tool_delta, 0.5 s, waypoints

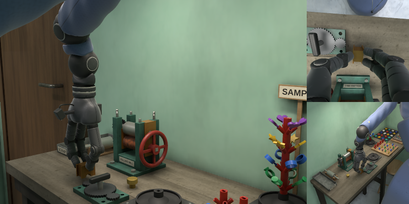R -185 294 862, -2 100 2, -68 -3 74, 21, tips 0 -22 175, 15 22 177, -15 22 177. Camera 1172, 0 15 99, 100 1 0

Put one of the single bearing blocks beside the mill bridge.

R498500513500500500485t500509496i500492497m500492498
